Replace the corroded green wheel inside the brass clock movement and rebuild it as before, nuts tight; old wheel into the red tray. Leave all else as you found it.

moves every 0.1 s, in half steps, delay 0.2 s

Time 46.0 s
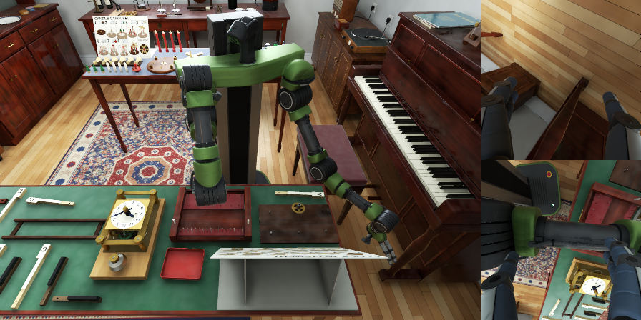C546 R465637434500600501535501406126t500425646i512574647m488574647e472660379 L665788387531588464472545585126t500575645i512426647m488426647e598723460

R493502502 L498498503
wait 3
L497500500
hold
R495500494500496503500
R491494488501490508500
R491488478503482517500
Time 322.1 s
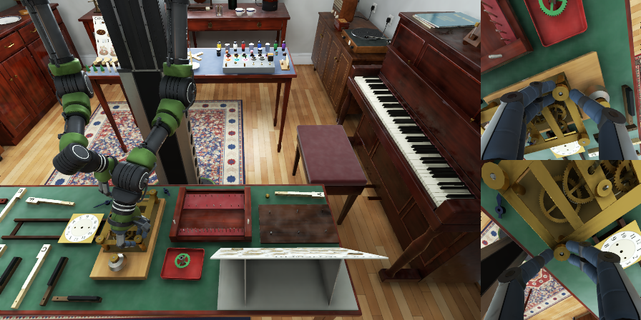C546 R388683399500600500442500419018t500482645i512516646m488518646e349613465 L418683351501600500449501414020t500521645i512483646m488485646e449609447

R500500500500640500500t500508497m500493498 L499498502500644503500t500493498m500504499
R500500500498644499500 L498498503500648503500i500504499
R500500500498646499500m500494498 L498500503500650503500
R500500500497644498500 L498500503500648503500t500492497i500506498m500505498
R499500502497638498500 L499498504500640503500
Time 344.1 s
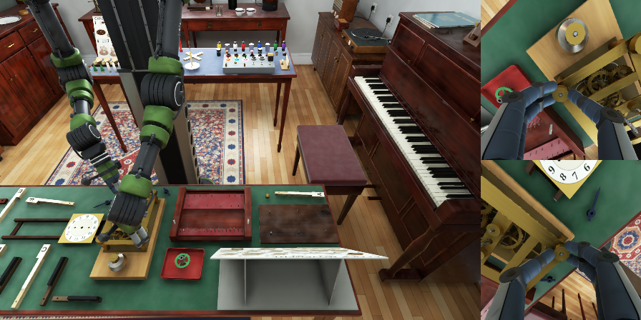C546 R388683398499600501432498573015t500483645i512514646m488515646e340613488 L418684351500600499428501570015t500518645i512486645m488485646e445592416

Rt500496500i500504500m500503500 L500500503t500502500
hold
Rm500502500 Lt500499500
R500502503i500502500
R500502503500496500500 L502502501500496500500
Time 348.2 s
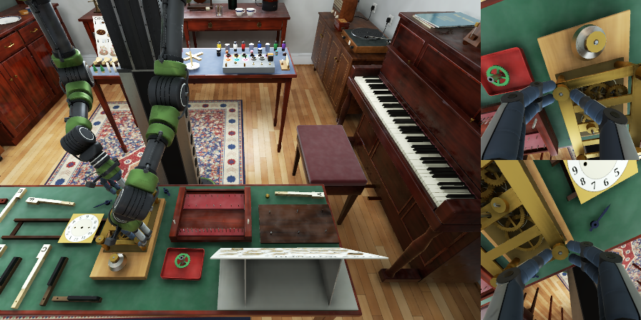C546 R388684399498600501405498531023t500478646i512518646m488519646e343614484 L419684351501600500403501526022t500523645i512483646m488483647e448600427

R502500501501358498500i500501500m500501500 L498500499498354503500t500498500
R500500503501366498500 L500500500496362502500
R500500503503382500500t500506500i500496500m500495500 L498498499496378502500t500501500i500504500m500504500
R500500503503418500500m500495500 L498498499496416502500t500501500
Li500504500m500505500
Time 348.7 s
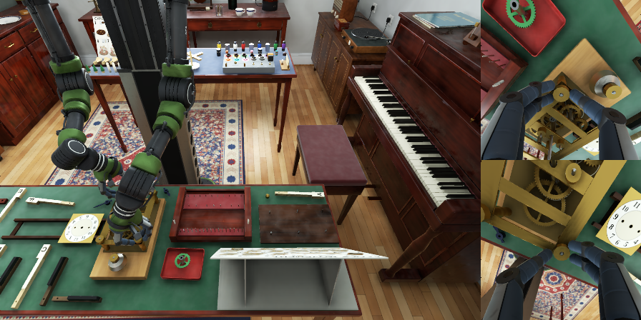C546 R388683399500600499422499438025t500478646i512520646m488520646e348614469 L419684351501600502427502432022t500521645i512482646m488482646e449608444

Rt500500499i500501500m500495500 L497500500i500505500m500499500
R500502503500504500500t500504498i500497499m500498499 L499500502497504500500i500501500m500502499
R502502501500538500500t500508497i500494498m500496498 L499502502498540499500t500496499i500503499m500505498
R502502501500574500500t500509497i500492497m500494497 L499502502500576500500t500492497i500506497m500508497
R500502500500606500500t500506498i500493498m500495498 L499502502500608500500t500491497i500507497m500508497
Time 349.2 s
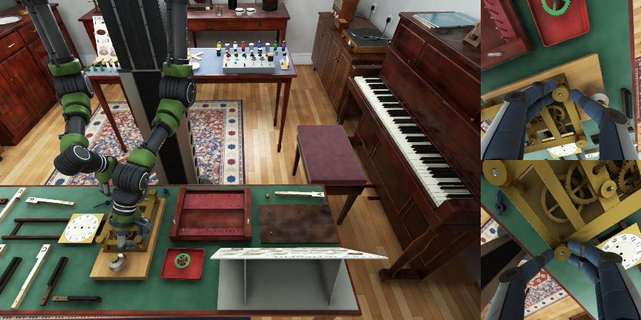C546 R388683399500600500448500415018t500482645i512519647m488516647e350613464 L419683350500600500456500410020t500522645i512486647m488483647e448609448

R500502500500626500500i500494498 L497500500499628502500m500507498
R500500500500636500500t500506498 L497500500499642502500
R500500500500642500500t500508497i500494498m500495498 L496498502500646503500i500505498
R500500500498644499500t500509497i500493498m500494498 L498498503500650503500t500495499i500504499m500505499
R500502500498646499500t500510497 L498498503500650503500t500496499i500503499m500504499
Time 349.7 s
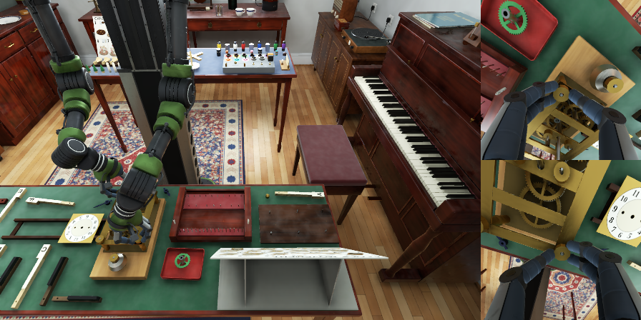C546 R388683399499600500406500465016t500483645i512517646m488516646e346614474 L419684351502600500409502458015t500520644i512487646m488486646e449607440

R499500502497640498500 L498498503500644503500
R499500502496632499500 L499500504502634504500
R499500502496614499500 L499498504503618502500
R500500500496578499500 L498498506502580501500
R500500500497534498500t500507498i500496499m500497499 L498498506502534501500t500497499i500503499m500503499
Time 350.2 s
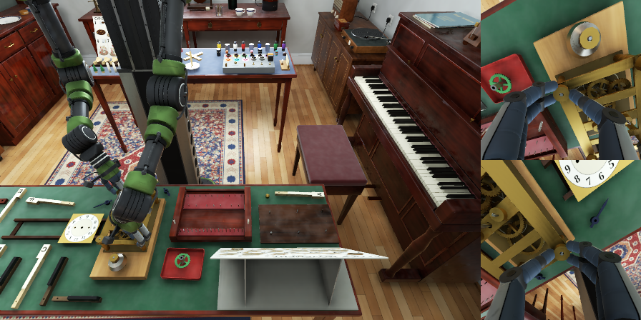C546 R388684398499600501419499558016t500483645i512516646m488515646e341613487 L419684351501600499416501554016t500520644i512487646m488486646e447595421

R500500503498478499500t500502500i500498500m500499500 L499500504500472500500t500499500i500501500m500501500
R499502504499434502500t500498500i500501500m500500499 L499500502500424500500t500502500i500500499m500500499
R499502504499402502500t500497500i500502500m500502500 L499502502500386500500t500503500i500499499m500499499
R502502504500384500500t500497500i500503500m500503500 L499500502500366500500t500503500i500498500
R503500502498374499500 L499500502499356502500m500499500
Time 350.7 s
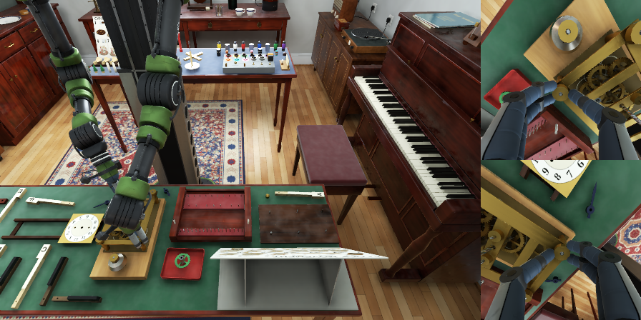C546 R388683398500600500431500572018t500482646i512517647m488516646e340613488 L418683351500600500427500568017t500520644i512486647m488485647e445592416

R503500500500370497500t500500499 L499500502499350502500
R502500501500370497500i500500499 L499500502498350503500t500499500
R502500501500372497500t500503500i500497500m500499501 L497498500498350503500t500497500i500499500m500499500
R502500501500402497500t500505500i500495500m500496501 L497498500498358503500
R502500501501440498500 L498498499496368502500
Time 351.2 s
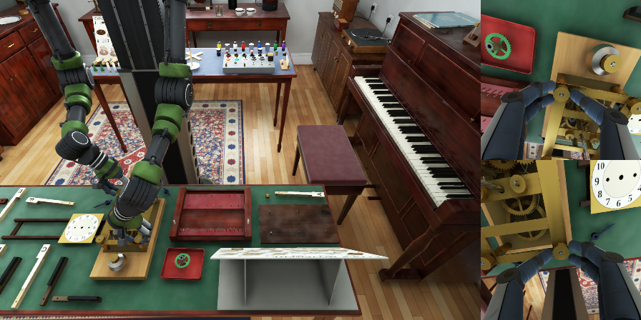C546 R388684399499600500400499497023t500479645i512520647m488519646e344614480 L419684351502600501402502480022t500522644i512484647m488484646e449605436

Rt500501500i500495500m500495500 L498500499496390502500t500502501i500505500m500504500
R502502501502494501500t500503499i500497499m500498499 L497500500496428502500t500503501i500505500
R502502501500516500500t500507498i500495498m500495498 Li500505500m500504500
R502502501500552500500t500511496i500492497m500493497 L497500500t500499500i500501500m500501500
R500502500500586500500t500510496i500492497 L497500500499512502500t500494498i500503498m500503498
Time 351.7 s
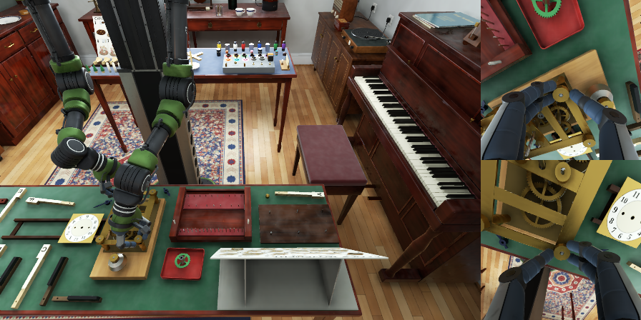C546 R388683399500600500411500455018t500481646i512517647m488516647e347614472 L419684350501600501450501414020t500522645i512485647m488484647e448609447

R500502500500606500500m500492497 L497500500500548500500t500491497i500506497m500506497
R500500500500612500500t500508497 L499500502500586500500t500491497i500507497m500508497
R499500502498616499500i500494498 L499500502500616500500t500494498i500506498m500506498
R499500502498620499500 L499500502499632502500t500495499i500504499m500504499
R499500502498622499500 L496500502500636503500t500494499i500504499m500504499
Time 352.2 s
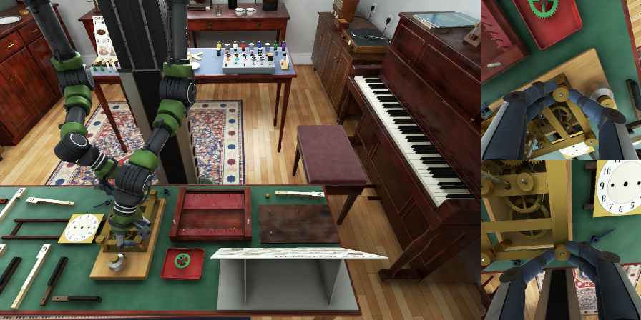C546 R388684398499600500400499506015t500484645i512515646m488516647e344614480 L419684351501600500438501422016t500519644i512487646m488486646e449609446

R499500502498618499500i500496498 L496498502499636504500t500493498i500505498
R500500503497592498500t500504499i500498499m500497499 L498500503500636503500t500494498
R500500503496556499500t500501500i500501500m500501500 L498500503500640503500t500496499i500504499m500503499
Rt500499500i500502500m500502500 L499500504502644501500
Rt500498500i500504501m500502500 L499498504502646501500
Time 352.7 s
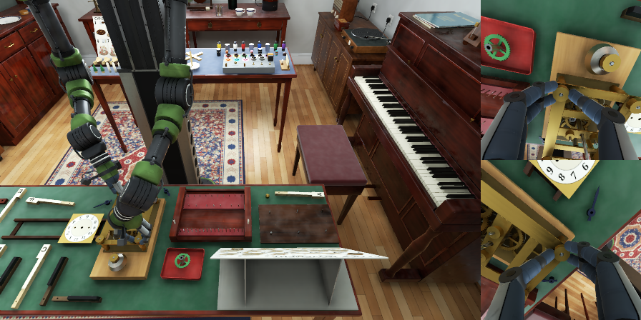C546 R388684398500600501434499575015t500483645i512514646m488516647e340613488 L419684351501600500400501501015t500519644i512487646m488486646e449603432

Rt500497499i500504500m500502499 L499498504502618501500t500498499i500502499m500502499
Ri500502500m500502500 Lt500500499i500500499m500499500
L499498504502534501500t500502500i500499500m500498500
Rt500501500 Lt500503500i500499499m500497500
Rt500501500
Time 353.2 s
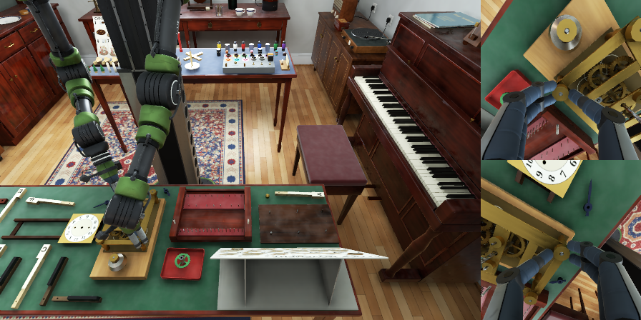C546 R388683398500600500442500582022t500479645i512518646m488519646e339613489 L418684351500600499436501577017t500519644i512485647m488486646e444589414

Ri500501500 L499502502500500500500t500501500
Rt500499501 L500502500t500498500
hold
Ri500501500 Li500502500
R502498501m500501500 L500498503i500502500
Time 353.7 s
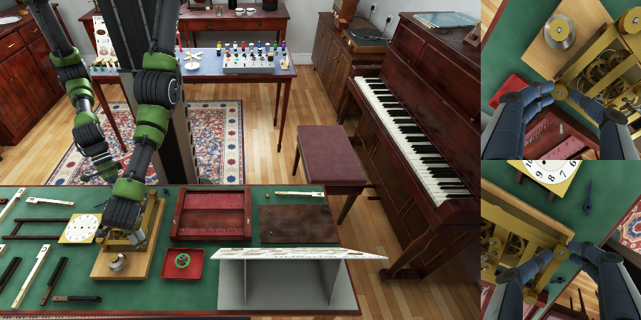C546 R388683398500600500442500582023t500479645i512519646m488520647e339613489 L418683351500600500440500580022t500522644i512482646m488483646e444588412

R502484501i500501500 L500484503
R502468501 L500470503
R500462503 L500462500
R499466502t500495500i500505500m500505500 L499466504500498500500t500502501i500499500m500499500
R496478499500498500500t500487500i500513500m500513500 L501478516500488500500t500500501i500497500
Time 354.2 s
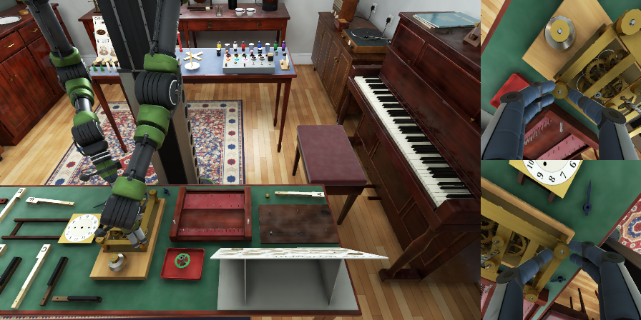C546 R388681398500600500442500582025t500478646i512520646m488521647e339613489 L418681351500600500440500580019t500520644i512483646m488483646e444590414

R492490494500494500500t500479500i500521500m500521500 L502490531500478500500t500500501
R486498489500488500500t500474500i500526500m500526500 L506498546501466498500m500499500
R481500486500482500500t500473500i500528500m500528500 L505500558501458498500
R475502484500478500500t500472500i500529500m500528500 L506502566501452498500
R473502483500476500500t500474499i500527499m500526499 L503502570500450500500
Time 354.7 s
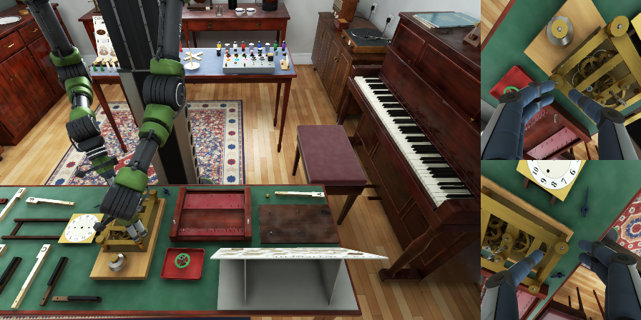C546 R387677397500600500440500580062t500459646i512538647m488539647e339613489 L418677354500600500432500574021t500520645i512481646m488482646e446597423

R470502480500476500500i500518499m500518499 L503502570500450500500
R470502480500476500500 L505502568500450500500
R471502479500476500500 L505502568501450498500
R471502479500476500500 L505502568501450498500
R470502480500476500500 L503502570500450500500
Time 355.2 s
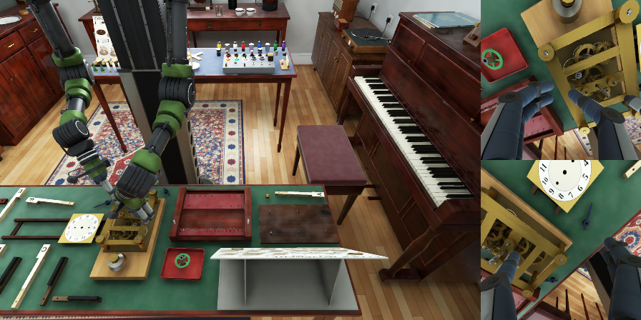C546 R381677393500600500428500570126t500426645i512574646m488574647e342613487 L419677368501600500412501547022t500520645i512481646m488481646e450608443

R470500480500476500500 L505502571500450500500
R470500480500476500500 L505502571500450500500
R470502480500476500500 L505500568500450500500
R468502479499476502500 L505502568500450497500
R469502477499474502500 L505502568500450497500
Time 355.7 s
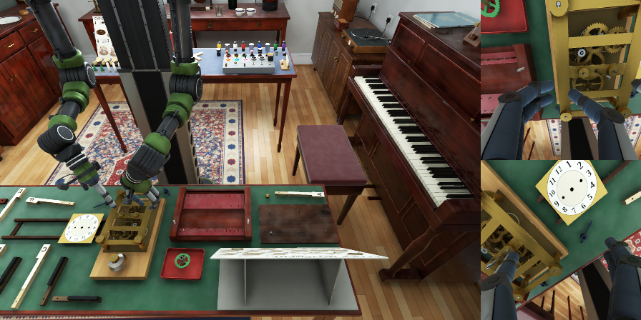C546 R376677389500600500418500557126t500425645i512574646m488574647e344614483 L420677381501600501401501514022t500520645i512481646m488481646e453613462

R471502479500474500500 L505502568500450497500
R470502480500474500500 L505502568498450499500
R470500480500476500500 L505502568498450499500
R470502480500476500500 L503502570498450499500
R471500479500476500500 L503502570501450498500
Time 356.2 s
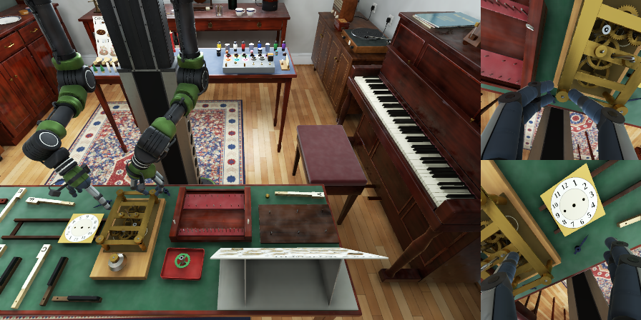C546 R369677384500600500409500541126t500425645i512574646m488574647e346614477 L421677394502600502402503479022t500520645i512481646m488481646e457614481

R470502480500476500500 L505506568500450497500
R471502479500476500500 L505518568500450497500
R470504480500476500500 L504536565498452499500
R471506479500474500500 L503570560498458499500
R470512480500474500500 L504598548498466499500
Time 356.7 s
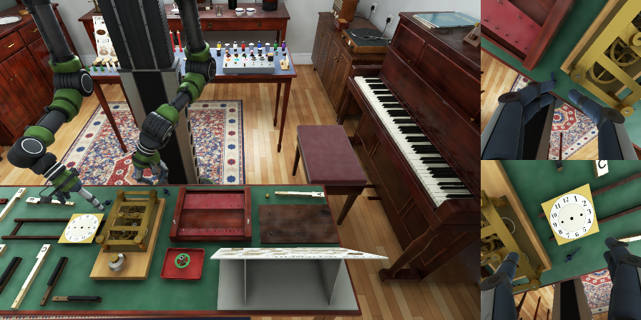C546 R364677380500600500403500526126t500425645i512574646m488574647e346614471 L422678408503600503415504447022t500520645i512481646m488481646e463612496

R468524479500476500500 L504608532500478500500
R470536480500476500500 L501596518500488500500
R474550481500480500500 L501566508
R481560489499484502500 L499538504
R488564493499490502500
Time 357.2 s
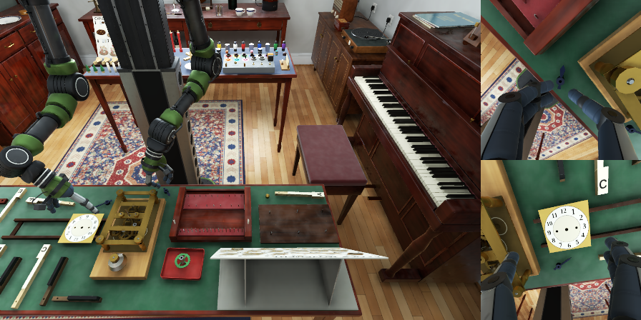C546 R358680375501600500400501509126t500425645i512574646m488574647e345613462 L422694416503600503429505430022t500520645i512481646m488481646e468610500

R492562497
R496550499
R499538502500498500500
R500522500
R500512500
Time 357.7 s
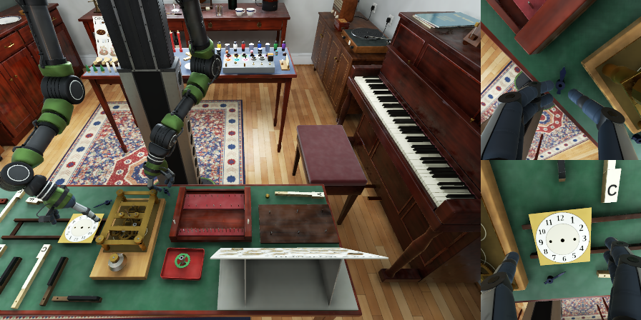C546 R355692374500600500400500501126t500425645i512574646m488574647e344612456 L422699417503600503430505429022t500520645i512481646m488481646e467611499

hold
hold
hold
hold
hold
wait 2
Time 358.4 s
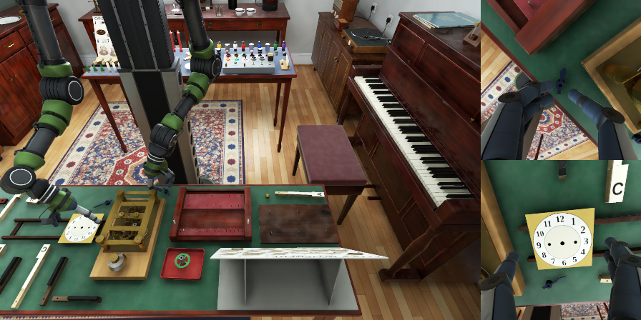C546 R355694373500600500400500501126t500425645i512574646m488574647e344612455 L422699417503600503430505429022t500520645i512481646m488481646e467611499

R497530500
R496554502
R494564501
R497556500
R500536500
R500520503
hold
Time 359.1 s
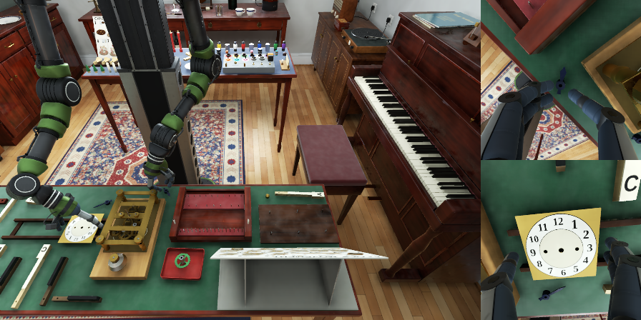C546 R354702373500600500400500501126t500425645i512574646m488574647e343611451 L422699417503600503430505429022t500520645i512481646m488481646e467611499

Rt500505500i500495500m500495500
Rt500513500i500487500m500488500
Rm500488500
Rt500511500i500490500m500489500
Rt500510504i500493503m500494503
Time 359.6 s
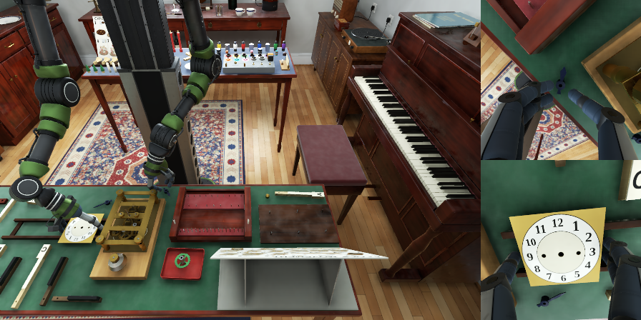C546 R354705373500600500400500501121t500430646i512568647m488569647e343611450 L422699417503600503430505429022t500520645i512481646m488481646e467611499

Rt500524505i500483504m500485504
Rt500535504i500474505m500475505
Ri500473504
Rt500535502i500471503m500472503
Rt500534501
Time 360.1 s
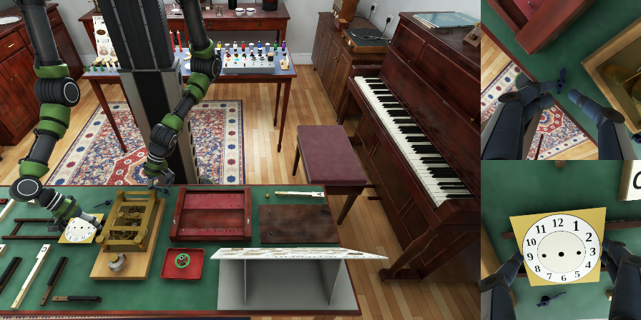C546 R354705373500600500400500501114t500435646i512566647m488566647e343611450 L422699417503600503430505429022t500520645i512481646m488481646e467611499

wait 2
R500494500
R500486500
R502480501
R500474500
R500458503
R500436503
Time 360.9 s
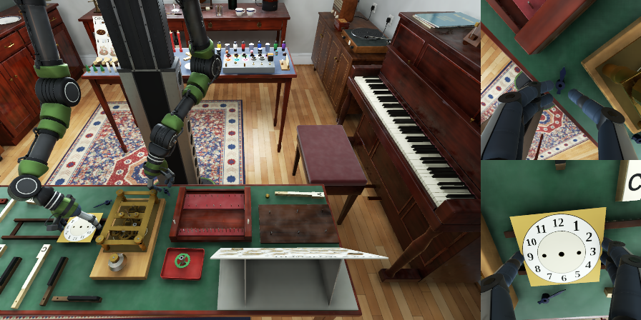C546 R354703373500600500400500501113t500435646i512566647m488566647e343611451 L422699417503600503430505429022t500520645i512481646m488481646e467611499

R500408503
R504388501
R519378501
R539380501
R569400504
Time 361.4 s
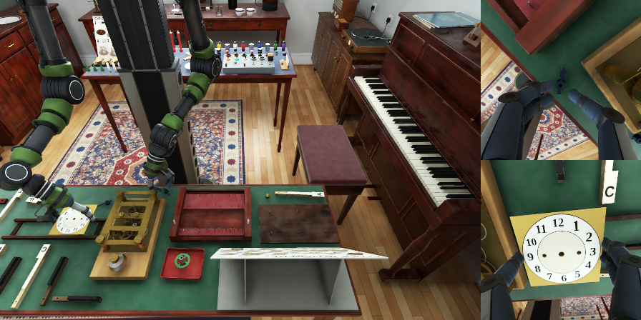C546 R354687373500600499400500501113t500435646i512566647m488566647e344612457 L422699417503600503430505429022t500520645i512481646m488481646e467611499

R595422503
R616450504
R628470505
R632486506
R635494505
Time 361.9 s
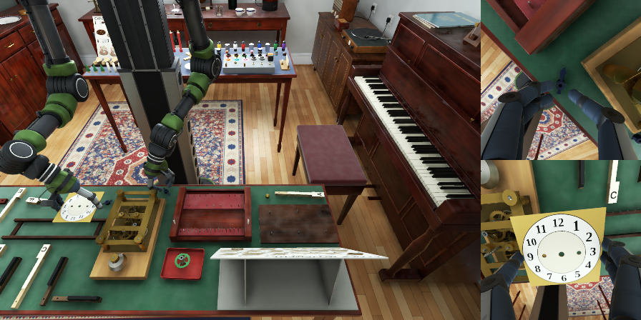C546 R370670374500600500400500501113t500435646i512566647m488566647e346613460 L422699417503600503430505429022t500520645i512481646m488481646e467611499

R635498505
R631502504
R604516504
R572528503
R540528502
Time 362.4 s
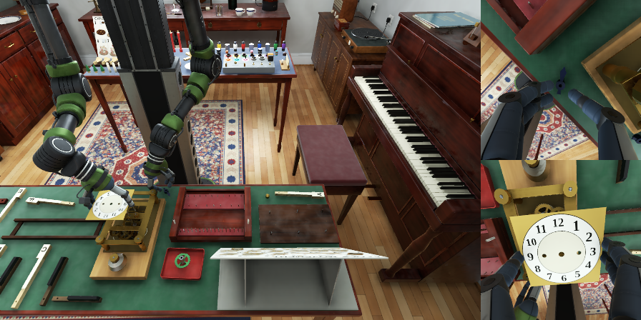C546 R397669374499600500400499501113t500435646i512566647m488566647e351612457 L422699417503600503430505429022t500520645i512481646m488481646e467611499

R519520501
L499502502
R502504501
hold
hold
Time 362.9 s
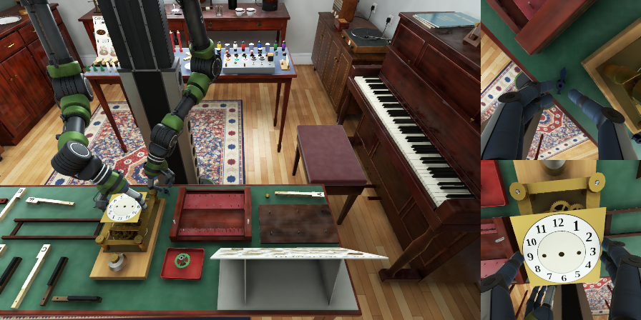C546 R404673375500600500400500501113t500435646i512566647m488566647e354611455 L422699417503600503430505429022t500520645i512481646m488481646e467611499

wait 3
R498506503500498500500
R495514504
R495516504
R498516503
R499518502
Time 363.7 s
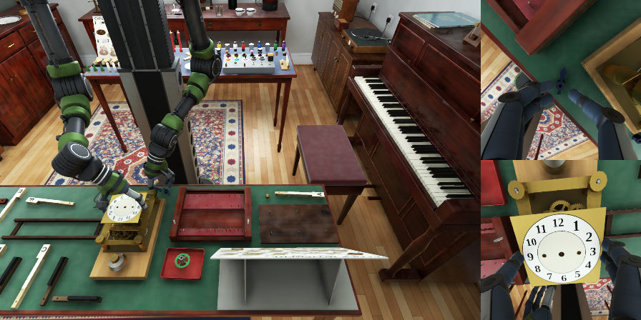C546 R404675375500600500400500500113t500435646i512566647m488566647e354611455 L422699417503600503430505429022t500520645i512481646m488481646e467611499

R499524502
R500530500
R499534502
R500534503
R500532503
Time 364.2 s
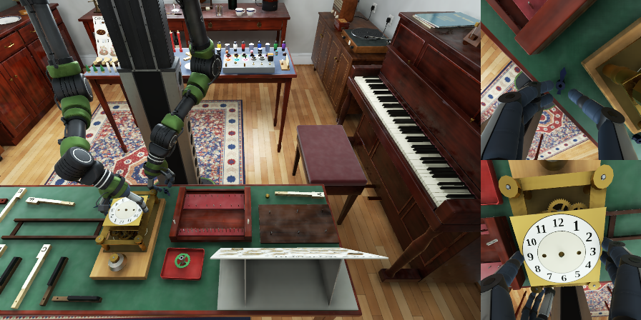C546 R403680375500600500400500500113t500435646i512566647m488566647e354611454 L422699417503600503430505429022t500520645i512481646m488481646e467611499

R500522503
R499514502t500526503i500478503m500479503
Rt500509502i500493502m500493502
Rt500499500i500501500m500501500
Rt500498500i500502500m500502500
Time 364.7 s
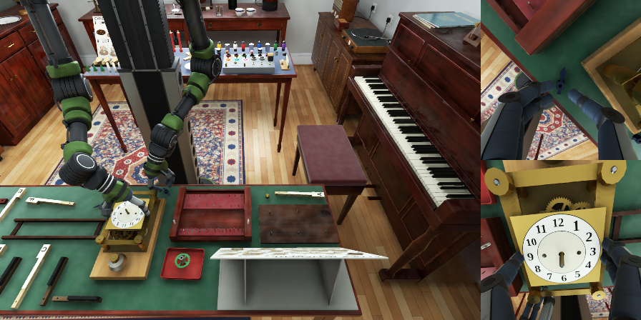C546 R403684375500600500400500500114t500435646i512566647m488566647e355611453 L422699417503600503430505429022t500520645i512481646m488481646e467611499

Rt500497500i500503500m500503500
Rt500496500i500504500m500504500
Rt500492500i500506500m500505500
Rt500492500i500505500m500505500
Rt500493500i500504500m500504500
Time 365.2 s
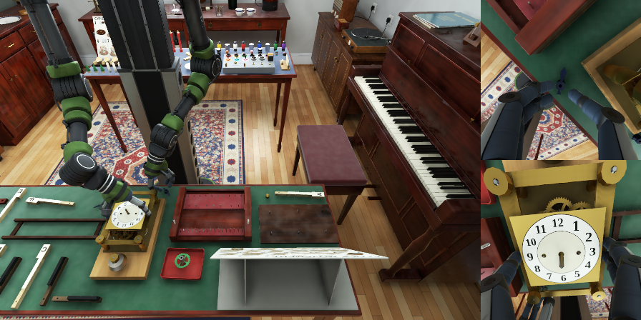C546 R403684375500600500400500500124t500430645i512571647m488571647e355611453 L422699417503600503430505429022t500520645i512481646m488481646e467611499

hold
Rt500501500m500501500
Rt500503500i500499500m500499500
hold
Rt500502500i500498500m500498500
